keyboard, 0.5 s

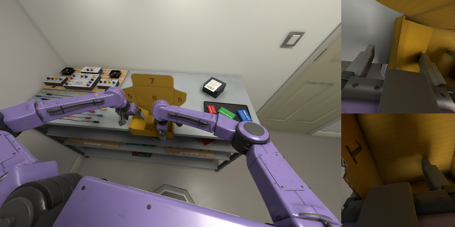R -38 614 344, 1 100 8, 11 -8 99, 94. L -207 566 403, 16 97 19, 98 -14 -10, 94. Base. Head 13 53. Camera 1475, 0 80 61, 100 0 0

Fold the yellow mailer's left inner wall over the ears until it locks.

R> d34 r12 s3 L> a39 f16 w14 i12 j8
